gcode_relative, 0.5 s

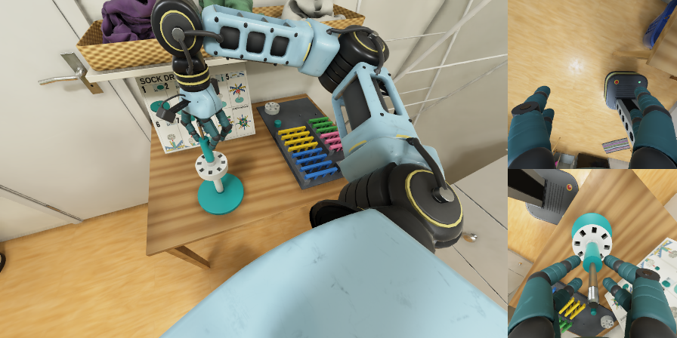R 427 -150 274, 1 1 -100, 95 32 1, 31, tips 19 -23 131, 19 24 131, -19 23 131, -19 -23 131. L 354 378 236, 0 0 -100, 0 -100 0, 112, tips 19 66 131, 19 -66 131, -19 -66 131, -19 66 131. Base. Head -38 54. Camera 110 -44 571, 46 -36 -81, -62 -79 0

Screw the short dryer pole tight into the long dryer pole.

T1 G91 G1 X3.6 Y1.2 Z0.4 A0.0 B0.2 C12.7 S30.7
